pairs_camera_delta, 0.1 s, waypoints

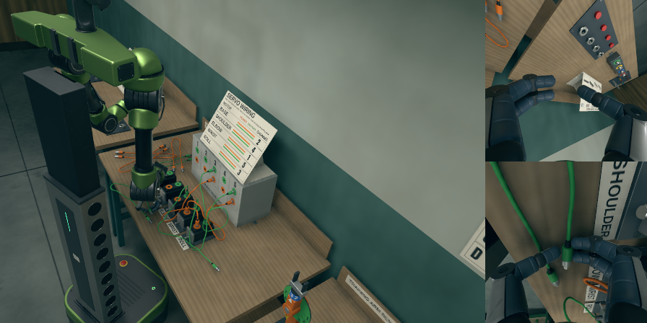R -473 255 1867, -1 85 53, 83 -29 48, 14, tips 0 -16 129, 12 15 131, -12 16 130. L -615 -393 2137, -23 36 90, -89 -46 -5, 30, tips 0 24 129, 12 -23 131, -12 -23 131. Base. Camera 1359, 11 -80 -59

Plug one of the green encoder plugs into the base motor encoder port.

R: position x=+1 y=+5 z=+4 rotation rx=+0.3 ry=+0.0 rz=+0.1 grip=-14 thumb thumb_x=+0 thumb_y=+5 thumb_z=+0 index index_x=+0 index_y=-6 index_z=+0 middle middle_x=+0 middle_y=-6 middle_z=+0 | L: position x=+1 y=+0 z=+0 rotation rx=-0.3 ry=+0.3 rz=+0.4 grip=+1 thumb thumb_x=+0 thumb_y=+0 thumb_z=+0 index index_x=+0 index_y=+0 index_z=+0 middle middle_x=+0 middle_y=+0 middle_z=+0 | base forward=+0 left=+0 turn_left=+0.0
